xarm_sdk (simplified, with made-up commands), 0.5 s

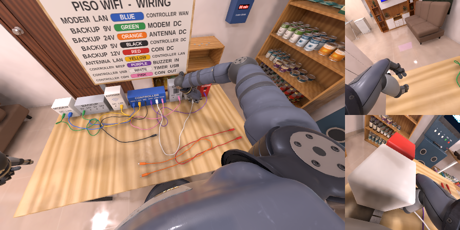R 557 -410 15, 9 -5 -100, -38 -92 1, 27, tips 15 26 124, 24 68 125, 6 68 125, -10 40 66, -21 39 60. L 444 419 175, 35 -4 -93, -11 -99 0, 22, tips 14 -28 124, 23 -65 125, 7 -66 125, -10 -40 66, -22 -39 59. Base. Head -26 54. Camera 115 -31 621, 52 -25 -81, -44 -90 0
right.set_servo_cartesian([556.9, -410.2, 14.8, 179.5, -5.7, -22.3])
right.set_gripper_position(240)
right.move_thumb(15.3, 25.9, 124.2)
right.move_index(23.7, 68.2, 125.2)
right.move_middle(6.5, 67.8, 124.7)
right.move_ring(-10.2, 40.2, 66.1)
right.move_little(-21.4, 39.1, 59.8)
left.set_servo_cartesian([444.0, 419.4, 174.5, 180.0, -20.8, -6.4])
left.set_gripper_position(199)
left.move_thumb(14.5, -28.3, 124.2)
left.move_index(23.3, -65.4, 125.3)
left.move_middle(6.7, -66.1, 125.0)
left.move_ring(-9.8, -40.0, 65.8)
left.move_little(-21.5, -39.5, 59.1)
base.move(0.0, 0.0, 0.0)
head.move(-25.9, 54.3)

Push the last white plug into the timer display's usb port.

right.set_servo_cartesian([556.3, -409.9, 12.7, 179.9, -5.7, -22.4])
right.set_gripper_position(122)
right.move_thumb(15.4, 32.6, 124.3)
right.move_index(23.8, 60.6, 125.2)
right.move_middle(6.6, 61.6, 125.1)
right.move_ring(-10.3, 40.2, 66.7)
right.move_little(-20.5, 39.2, 59.3)
left.set_servo_cartesian([444.3, 419.2, 174.5, 180.0, -20.8, -6.4])
left.move_thumb(14.6, -28.2, 124.2)
left.move_index(23.4, -65.5, 125.3)
left.move_middle(6.7, -66.1, 124.9)
left.move_ring(-9.8, -39.9, 65.7)
left.move_little(-21.2, -39.4, 58.5)
